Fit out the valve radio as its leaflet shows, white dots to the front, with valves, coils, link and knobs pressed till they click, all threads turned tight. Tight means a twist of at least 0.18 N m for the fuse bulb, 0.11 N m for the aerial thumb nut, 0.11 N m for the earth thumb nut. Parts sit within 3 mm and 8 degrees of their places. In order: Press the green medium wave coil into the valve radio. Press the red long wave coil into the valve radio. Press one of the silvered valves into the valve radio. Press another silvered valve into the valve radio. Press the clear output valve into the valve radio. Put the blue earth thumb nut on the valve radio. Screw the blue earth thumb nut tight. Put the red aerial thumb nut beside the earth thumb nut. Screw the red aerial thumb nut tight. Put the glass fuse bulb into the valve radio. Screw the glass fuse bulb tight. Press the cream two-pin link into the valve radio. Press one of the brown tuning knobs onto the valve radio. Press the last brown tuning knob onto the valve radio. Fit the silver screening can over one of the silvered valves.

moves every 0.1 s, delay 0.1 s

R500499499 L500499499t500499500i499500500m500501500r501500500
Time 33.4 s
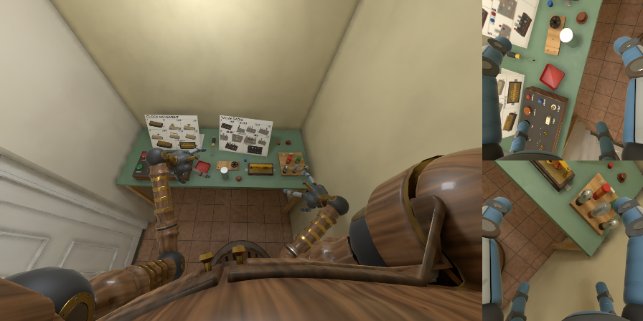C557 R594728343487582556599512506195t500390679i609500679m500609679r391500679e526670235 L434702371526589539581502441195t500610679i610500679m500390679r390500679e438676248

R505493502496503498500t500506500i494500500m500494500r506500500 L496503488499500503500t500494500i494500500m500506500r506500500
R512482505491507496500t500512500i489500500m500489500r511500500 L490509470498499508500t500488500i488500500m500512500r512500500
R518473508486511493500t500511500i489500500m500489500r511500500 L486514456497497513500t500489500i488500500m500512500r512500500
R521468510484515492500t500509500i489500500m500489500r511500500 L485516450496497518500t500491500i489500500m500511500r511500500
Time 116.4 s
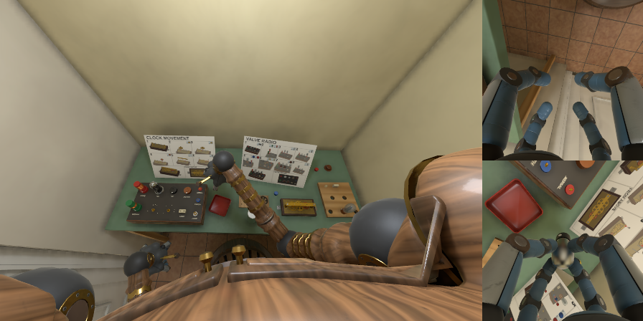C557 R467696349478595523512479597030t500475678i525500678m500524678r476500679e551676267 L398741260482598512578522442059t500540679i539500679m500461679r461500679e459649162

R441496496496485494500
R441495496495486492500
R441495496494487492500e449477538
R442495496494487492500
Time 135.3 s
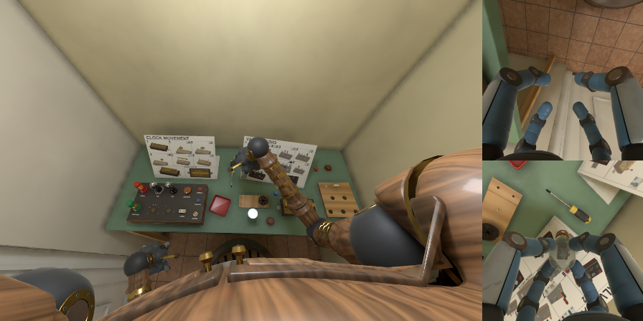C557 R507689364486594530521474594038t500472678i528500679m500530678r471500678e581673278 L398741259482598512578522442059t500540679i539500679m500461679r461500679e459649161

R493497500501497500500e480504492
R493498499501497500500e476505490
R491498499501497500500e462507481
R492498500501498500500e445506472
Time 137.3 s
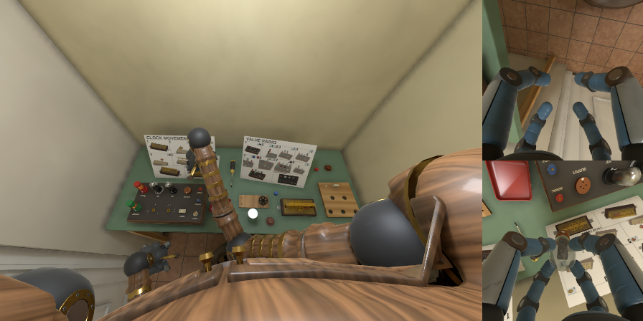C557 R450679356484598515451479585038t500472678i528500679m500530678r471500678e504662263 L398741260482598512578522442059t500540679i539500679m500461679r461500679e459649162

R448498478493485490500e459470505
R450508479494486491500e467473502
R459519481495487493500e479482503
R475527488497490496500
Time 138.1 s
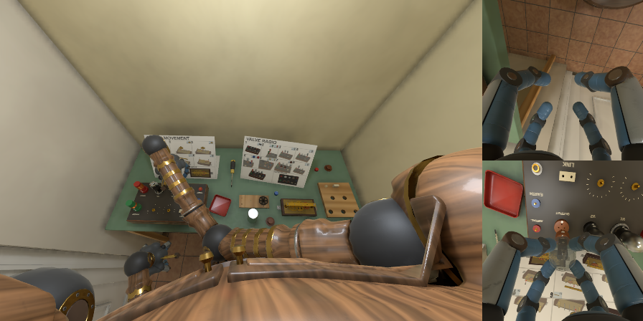C557 R422692344501600500425501566038t500472678i528500679m500530678r471500678e486648266 L399741260482598512578522442059t500540679i539500679m500461679r461500679e459649161

R502503499
R501501499
hold
hold
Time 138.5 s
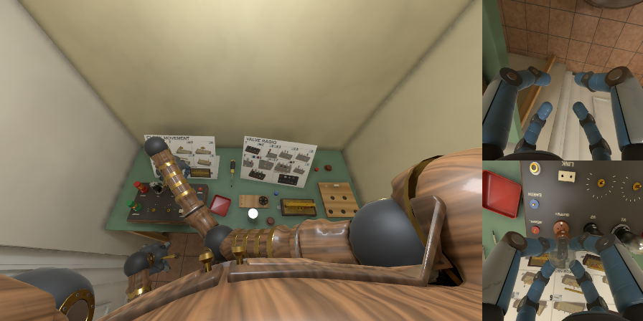C557 R422694344500600500425500566038t500472678i528500679m500530678r471500678e487649266 L399741260482598512578522442059t500540679i539500679m500461679r461500679e459649161

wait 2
R502499499
R503499499
R503499499
hold
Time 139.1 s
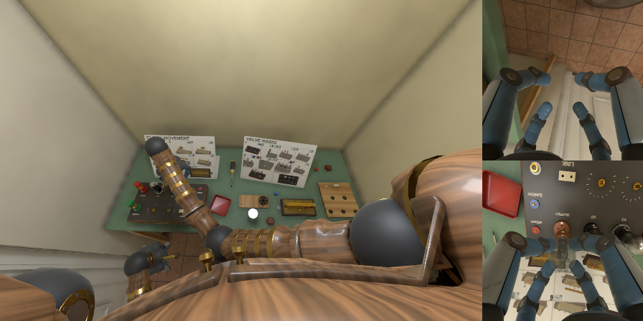C557 R423694344500600500425500566038t500472678i528500679m500530678r471500678e487650266 L399741260482598512578522442059t500540679i539500679m500461679r461500679e459649161

hold
R502507498499500500500
R503514497498501500500
R503512498
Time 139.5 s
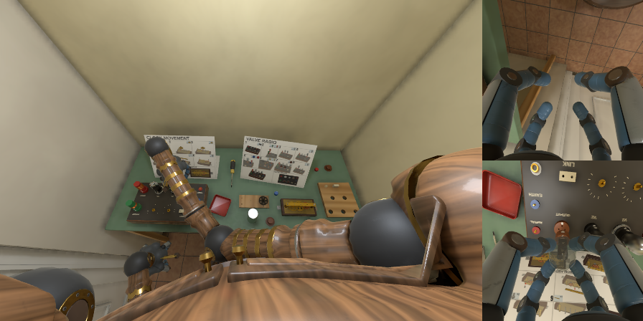C557 R423695343500600500425500566038t500472678i528500679m500530678r471500678e487650266 L399741260482598512578522442059t500540679i539500679m500461679r461500679e459649161

R502507499
R501506499
R501506499
R501504499
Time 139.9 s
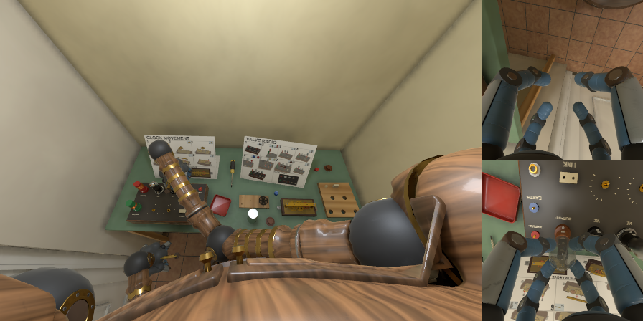C557 R423700343500600498425501567038t500472678i528500679m500530678r471500678e489651266 L399741260482598512578522442059t500540679i539500679m500461679r461500679e459649161

hold
hold
hold
R502504499
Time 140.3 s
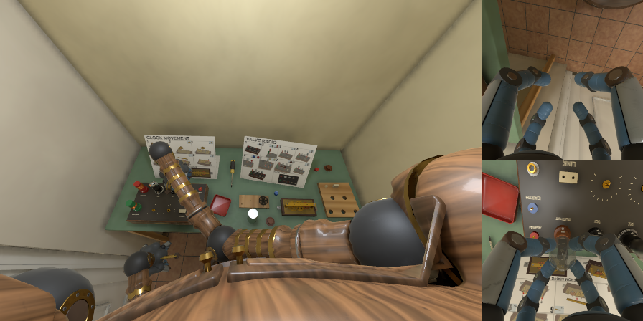C557 R423701343500600498425501567038t500472678i528500679m500530678r471500678e489651266 L399741260482598512578522442059t500540679i539500679m500461679r461500679e459649161

R502510499
R502512499
R502513499e500500498
R502513500t500515493i475500487e500501498
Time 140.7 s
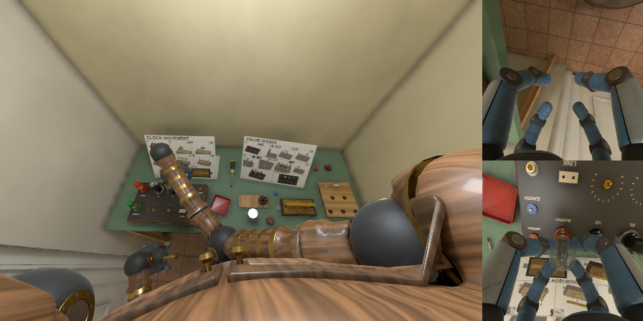C557 R423703343500600499425501567038t500472677i528500678m500530677r471500678e489652267 L398741260482598512578522442059t500540679i539500679m500461679r461500679e459649162

R501511500
R501506500
R502500500
R502498500
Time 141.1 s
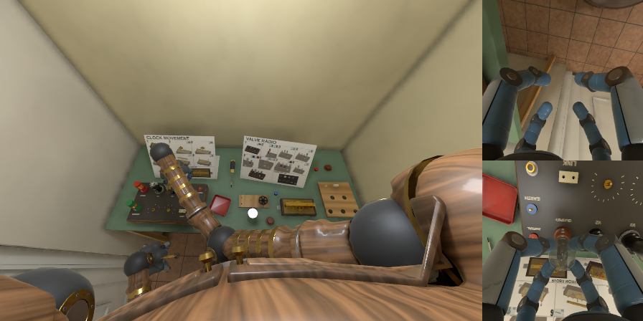C557 R423703343500600498425501567038t500472678i528499678m500530677r471500678e489651266 L398741260482598512578522442059t500540679i539500679m500461679r461500679e459649162

R501496500
hold
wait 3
Rt500508496i487501494m500488495r512500495
Rt500501500i499500500m500499500r501500500
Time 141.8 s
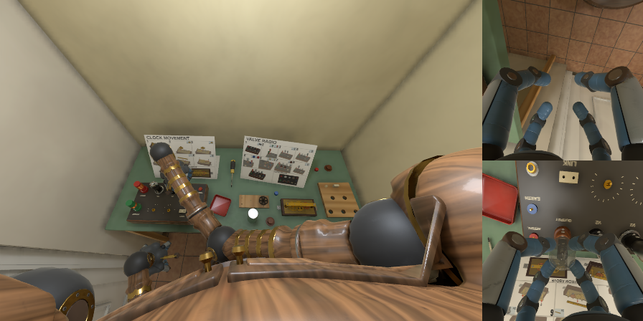C557 R424703343500600498426502567038t500472678i528499679m500530677r471500678e489651266 L399740260482598512578522442059t500540679i539500679m500461679r461500679e459649161

Rt500499500i501500500m500501500r499500500
Rt500499500i501500500m500501500r499500500
Rt500498499i501500499m500502499r498500499
Rt500498499i502500499m500503499r498500499
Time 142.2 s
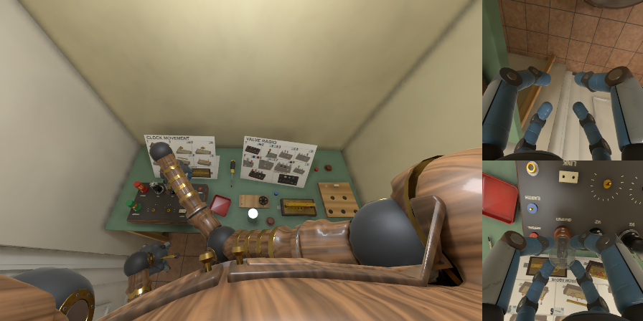C557 R423702343500600498425501567042t500469679i530499680m500531678r469499679e489651266 L399741260482598512578522442059t500540679i539500679m500461679r461500679e459649161

Rt500493500i509501499m500507500r494500500
Ri508501500m500505501
hold
Rm500502501r497501500
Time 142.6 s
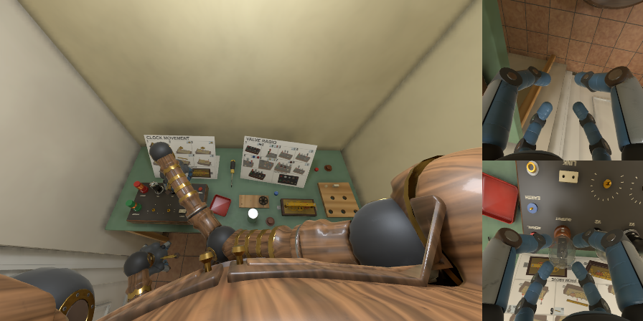C557 R423702343500600498425501567054t500463678i537500679m500537678r464499678e489651266 L399741260482598512578522442059t500540679i539500679m500461679r461500679e459649161

R502489499r498501500
R502472499
R508465499501500501500
R521472500502499502500
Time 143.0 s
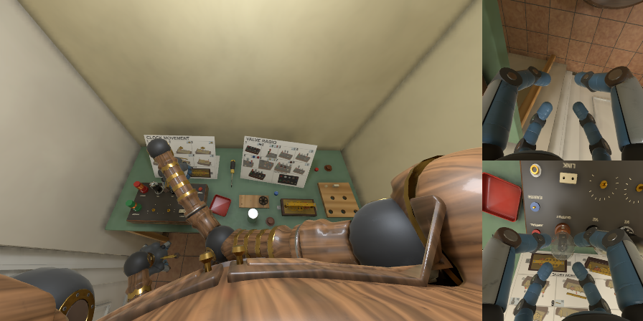C557 R424694343500600499425501567056t500462679i538500679m500538679r462500678e488650266 L399741259482598512578522442059t500540679i539500679m500461679r461500679e459649161

R535481501505497506500e523519489
R545485502509497511500
R550486502511496513500
R551488502512496511500
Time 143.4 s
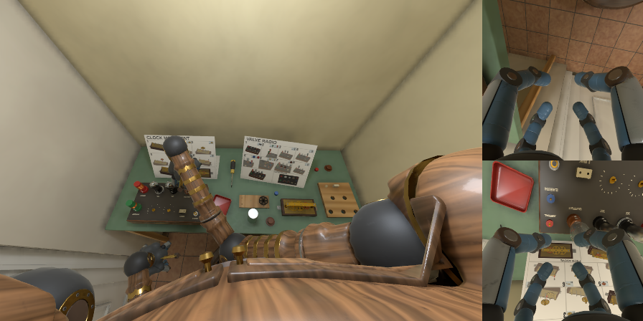C557 R439686344487599509424484563056t500462679i538500679m500538679r462500678e499659261 L399741260482598512578521442059t500540679i539500679m500461679r461500679e459649161

R549490502511496509500
R551491502509495505500e558523500
R556491503507495501500e552517505
R559493503504495498500e549512509
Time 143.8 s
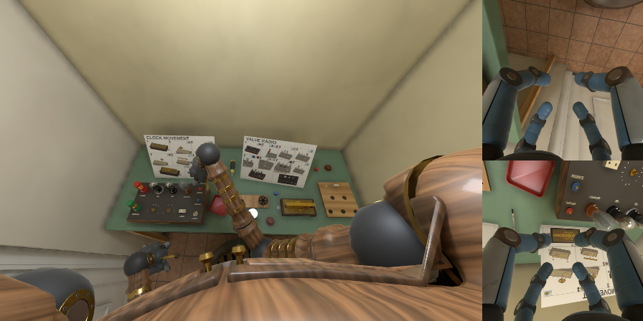C557 R460681346475594523423466553056t500462679i538500679m500538679r462500678e525672259 L398741260482598512578522442059t500540679i539500679m500461679r461500679e459649162

R560496503503494495500
R560499503502494494500
R561502502502494494500
R560505502502495494500
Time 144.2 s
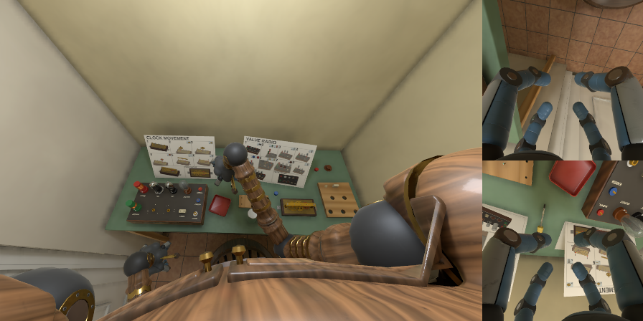C557 R485679348479594526416469545056t500462679i538500679m500538679r462500678e548676264 L398741260482598512578522442059t500540679i539500679m500461679r461500679e459649162

R558508502502495494500e570497510
R555512501502495494500
R552515500501494494500
R551520500501495494500
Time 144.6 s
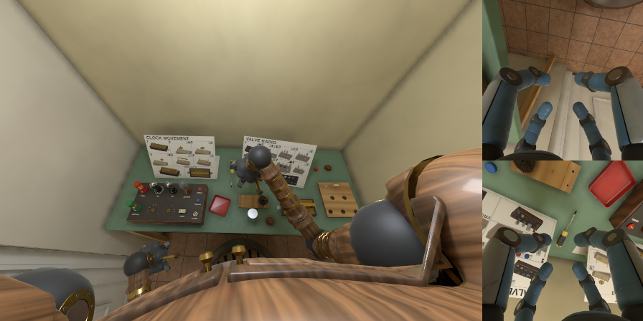C557 R510684348485595529411475537056t500462679i538500679m500538679r462500678e578675268 L398741260482598512578522442059t500540679i539500679m500461679r461500679e458649162

R550526499501495494500e569478490
R548532498501495495500e565475487
R544537498500495495500e553476485
R541540499496495494500e537481488
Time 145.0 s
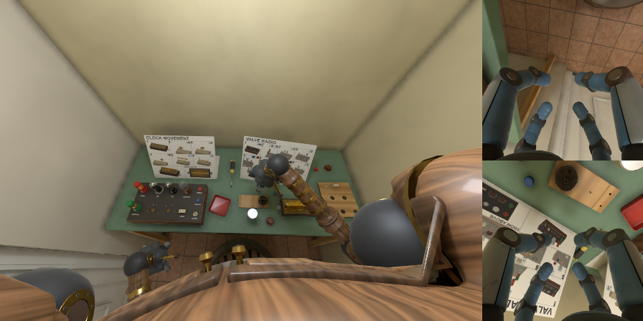C557 R531696349491595530406482529056t500462679i538500679m500538679r462500678e608666264 L398740260482598512578522442059t500540679i539500679m500461679r461500679e458649162

R537542499491495494500e521488496
R534544500486496495500e509495503
R533546500483498496500e501499508
R531543500485499497500
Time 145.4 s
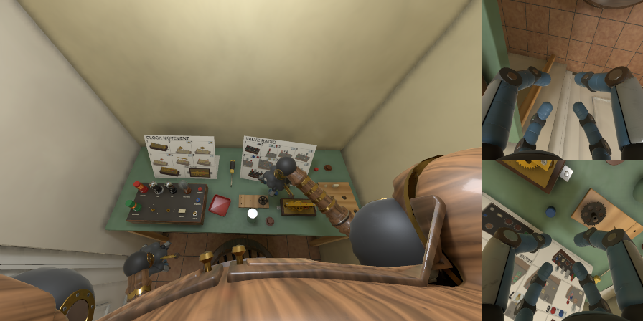C557 R548716348498599514403494525056t500462679i538500679m500538679r462500678e619660262 L398740260482598512578522442059t500540679i539500679m500461679r461500679e458649162

R526538500490499498500
R517528499494500499500
R507516498
R501506499
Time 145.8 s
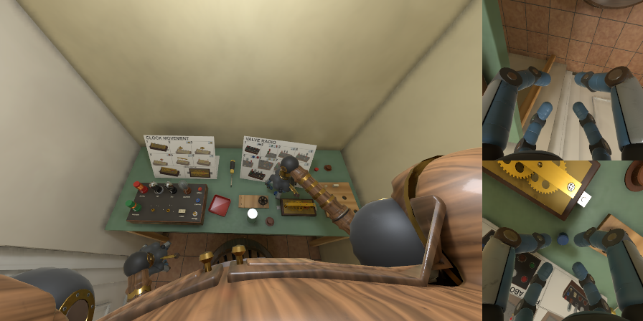C557 R557731347500600499403500525056t500462679i538500679m500538679r462500678e618660263 L398740259482598512578522442059t500540679i539500679m500461679r461500679e458649161

R499501499
R499500499
hold
hold
hold
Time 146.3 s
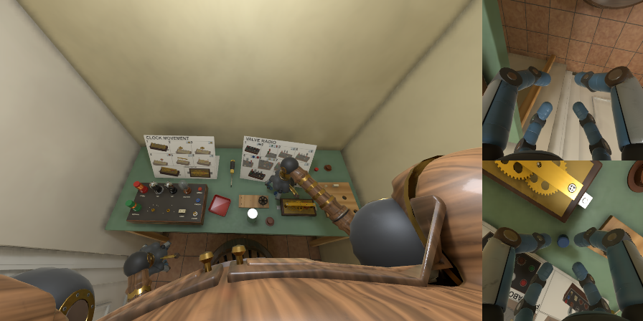C557 R558732347500600500403500525056t500462679i538500679m500538679r462500678e618660263 L398740260482598512578522442059t500540679i539500679m500461679r461500679e458649162

hold
R498499500
hold
R498499499
hold
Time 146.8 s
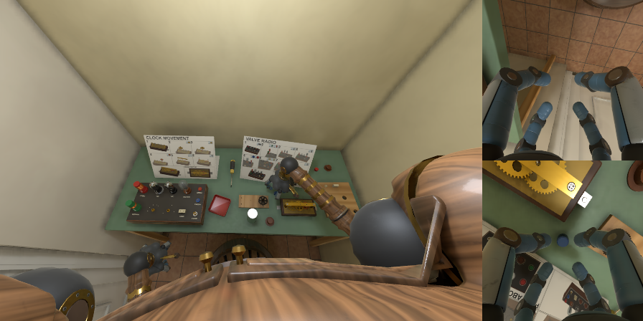C557 R557732348500600500403500525056t500462679i538500679m500538679r462500678e618660264 L398740260482598512578522442059t500540679i539500679m500461679r461500679e458649162

hold
R501512499
R501524499
R500525499
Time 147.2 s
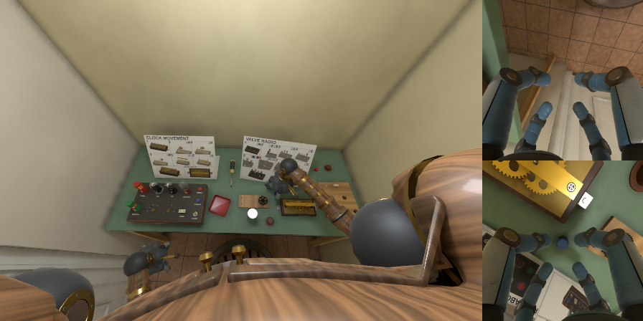C557 R557736347500600500403500525056t500462679i538500679m500538679r462500678e618661263 L398740260482598512578522442059t500540679i539500679m500461679r461500679e458649162

R500519499e500499500
R500512499
R500507499
hold
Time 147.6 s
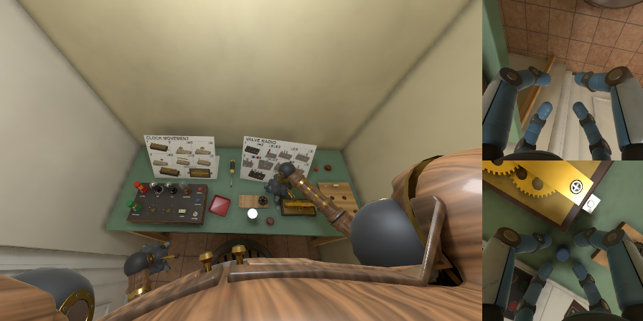C557 R557744347500600499403500525056t500462679i538500679m500538679r462500678e617661263 L398741259482598512578522442059t500540679i539500679m500461679r461500679e458649162

hold
hold
Rt500504500i495500500m500496500r504500500
hold
Rt500504500i495500500m500496500
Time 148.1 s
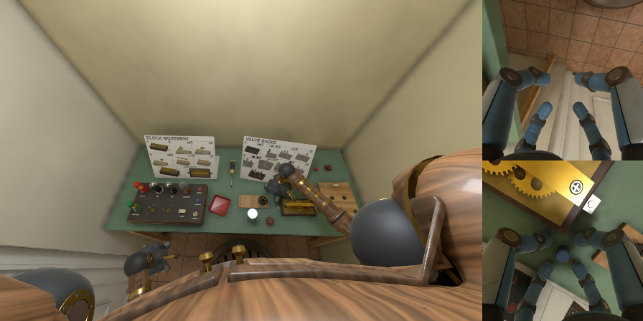C557 R557744347500600500403500525053t500464679i537500679m500537679r463500678e617661263 L398741260482598512578522442059t500540679i539500679m500461679r461500679e458649162

Rt500504500i495500500m500495500r504500500
Rt500504500i495500500r504500500
Rt500504500i495500500m500495500
Rt500504500i495500500m500495500r504500500
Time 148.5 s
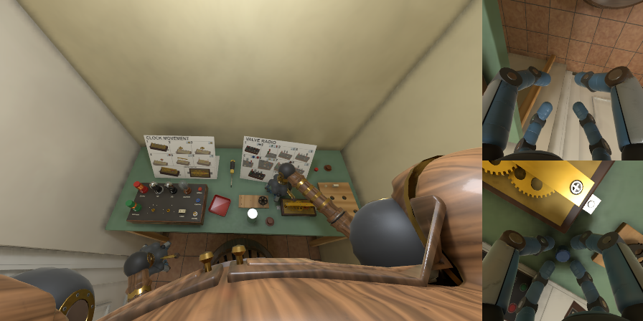C557 R557744347500600500403500525043t500469679i531500679m500531679r468500678e617661263 L398741260482598512578522442059t500540679i539500679m500461679r461500679e458649162

Rt500504500i495500500m500495500r504500500
Rt500504500i495500500m500495500r504500500
Rt500504500i494500500m500495500r504500500
Rt500504500i494500500m500495500r504500500
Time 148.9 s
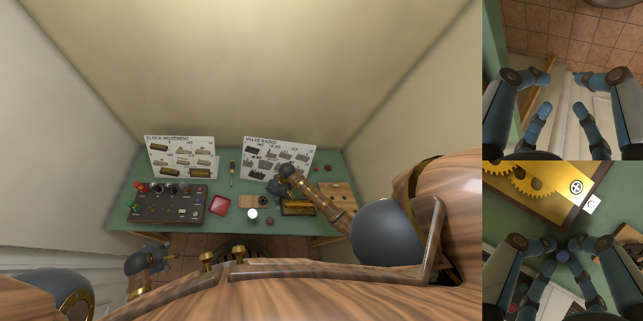C557 R557744347500600500403500525032t500474679i525500679m500526679r472500679e617661263 L398741260482598512578522442059t500540679i539500679m500461679r461500679e458649162

Rt500504500i494500500m500495500r504500500
Rt500504500i494500499m500495500r504500500
Rt500504500i494500499m500495499r504500500
Rt500504500i494500499m500494499r505500500
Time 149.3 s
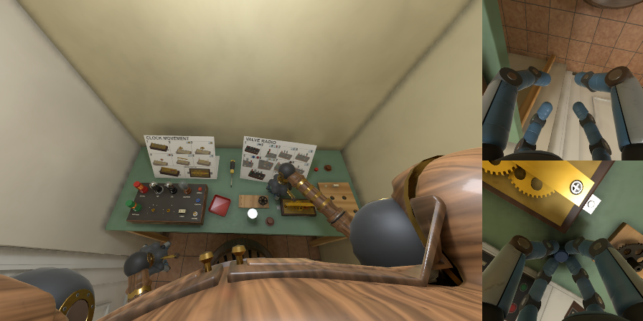C557 R557744347500600500403500525023t500479679i519500679m500521679r476500679e617661263 L398741260482598512578522442059t500540679i539500679m500461679r461500679e458649162

Rt500502499i495500498m500495498r504500498
R500500500t500507496i488500493m500488494r511500494
Rt500512492i481500488m500481488r518500489
R499496500t500513492i480500487m500480487r520500488
R499488499m500480488
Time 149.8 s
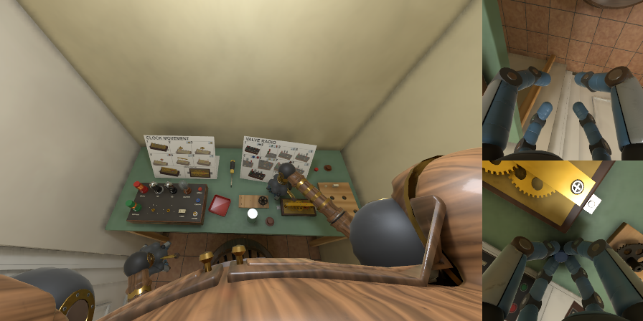C557 R558744347500600500403500525019t500480678i517500679m500519679r478500678e617661263 L398741260482598512578522442059t500540679i539500679m500461679r461500679e458649162

R496474497501499500500t500508495i487501492m500488493r513499493
R490459492i487501493
R481453486505500500500t500509495i486501492m500487493r514499493
R471456479511501501500t500511495i484501491m501484492r516500491e511494485
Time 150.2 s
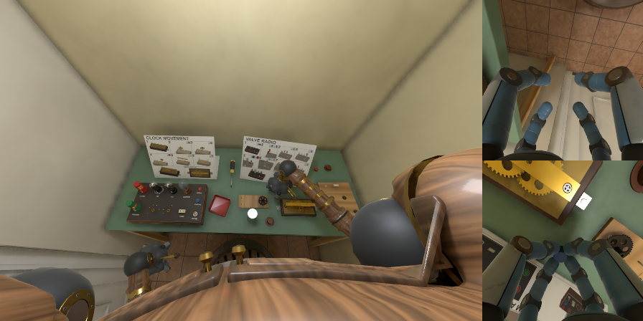C557 R555734346500600501403500524019t500480678i517499678m500518678r478500678e618660262 L398741259482598512578522442059t500540679i539500679m500461679r461500679e458649161

R464461474515500504500t500512494i482501490m501483491r518500490e515491481
R460466471516500506500t500513493i481501489m501482489r519500489e514491479
R455472471513500507500m500481489e504497485
R451478475506499507500e490507497
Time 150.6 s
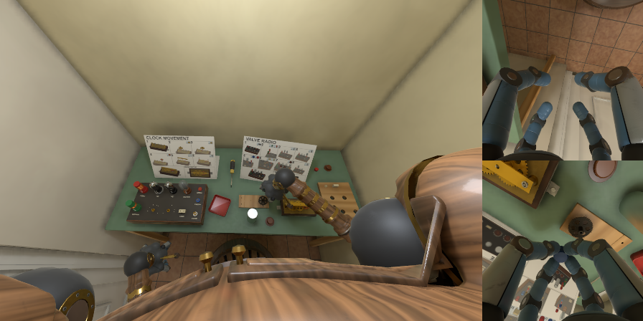C557 R541716337495598522403490523018t500480678i516500678m500518678r478501678e624657255 L398741260482598512578522442059t500540679i539500679m500461679r461500679e458649162

R447485481500499506500e476516506
R443493487498499506500e466521511
R442500492498498505500t500510495i484501491m500485492r516499492e460522512
R442505495498497505500t500508496i487501493m500488494r513499494e457522512
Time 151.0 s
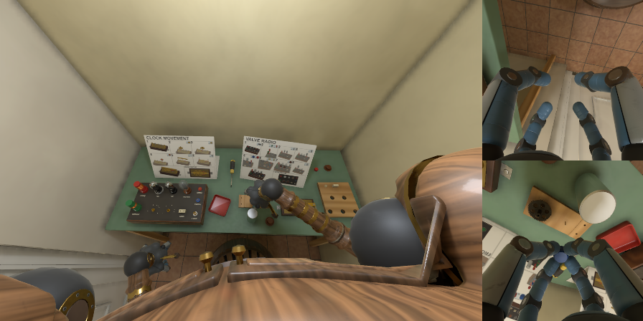C557 R518709328486596526405480522018t500480678i516499678m500518678r478501678e614663256 L398741260482598512578522442059t500540679i539500679m500461679r461500679e458649162

R442505498498497504500e454520512
R442503500499496504500t500509495i486501492m500487493r514499492e451518511
R441500501499495503500t500511494i484501491m500484491r517499491e449516508
R442499501500495503500t500512494i482501490m500482490r519499490
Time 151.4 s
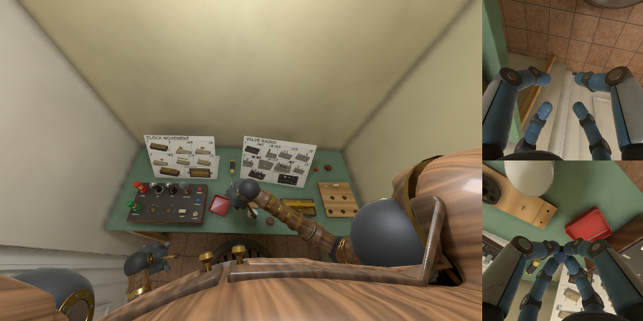C557 R492711327479595522405475518019t500480678i517500678m500519678r477500678e594672261 L398740260482598512578522442059t500540679i539500679m500461679r461500679e458649162

R446497502499496501500t500513493i481501489m500481489r519499489
R453497502496496497500
R458496502494496494500
R462496502494497492500
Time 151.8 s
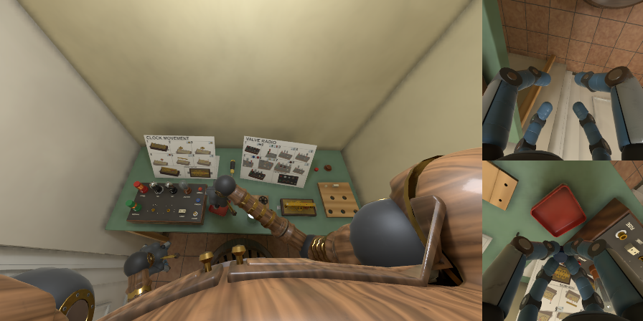C557 R468710327478596517404475512018t500480678i516500678m500518678r478500678e567677263 L398741260482598512578522442059t500540679i539500679m500461679r461500679e458649162

R466497502494497490500
R468498502493497490500
R468497502493498490500
R467499502495498492500
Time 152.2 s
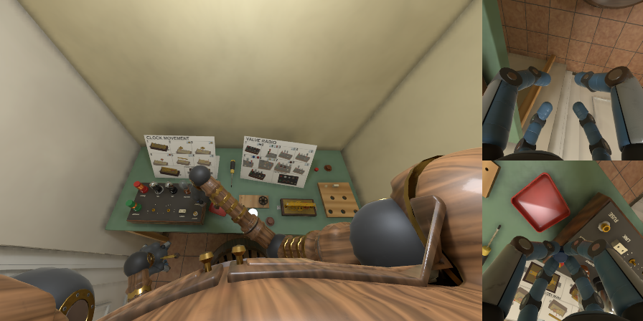C557 R453710328491599506401490509018t500480678i516500678m500518678r478500678e537675263 L398741260482598512578522442059t500540679i539500679m500461679r461500679e459649162

R468502501497498494500
R482505501
R495507499
R502507499
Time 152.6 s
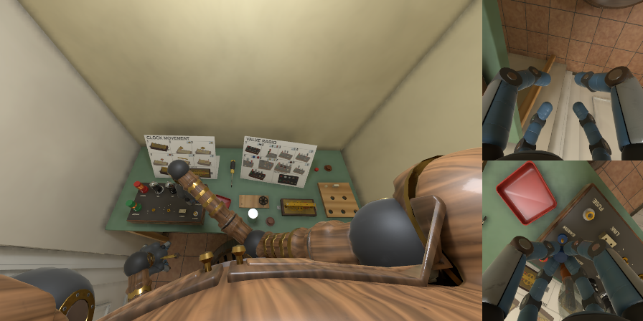C557 R441711329501600499400501507018t500480678i516500678m500518678r478500678e519669266 L399741260482598512578522442059t500540679i539500679m500461679r461500679e459649162

R503505499t500509495i488500493m501488493r513498493
hold
hold
hold
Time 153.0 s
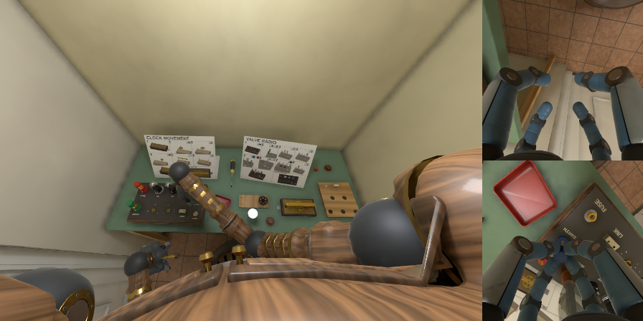C557 R441713329500600500400500507019t500480678i517500678m500518678r478500678e519669265 L398741260482598512578522442059t500540679i539500679m500461679r461500679e459649162

hold
hold
hold
R502499499
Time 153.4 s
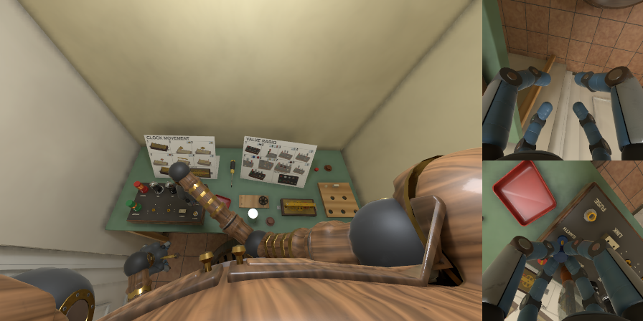C557 R441713329500600500400500507019t500480678i517499678m500518678r478500678e520669265 L398741260482598512578522442059t500540679i539500679m500461679r461500679e459649162

R503499499
hold
hold
hold
R499509498501500498500
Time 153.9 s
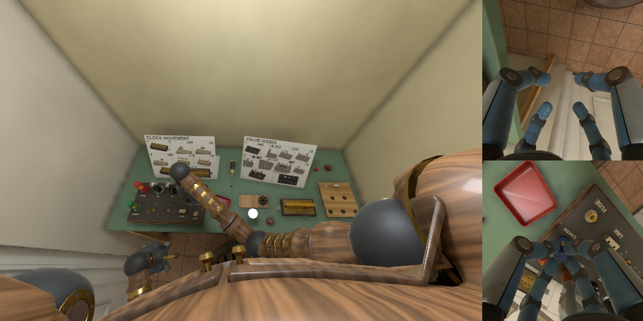C557 R441713329500600500400500507019t500480678i517499678m500518678r478500678e520670265 L398741260482598512578522442059t500540679i539500679m500461679r461500679e459649162

R498518497501500497500
R499516497501500498500
R500509498t500511494i485501492m500486493r516498492
R501507499t500509495i487501493m500488494r514498493
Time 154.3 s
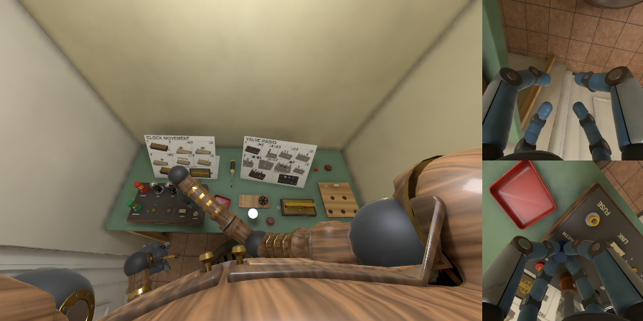C557 R441719328503600501400503507019t500480678i517499678m500518678r478500678e520669265 L398741260482598512578522442059t500540679i539500679m500461679r461500679e459649162

R502507500
R502504499
R501501499r514499493
Rt500511494i485500492m500486492r516499491
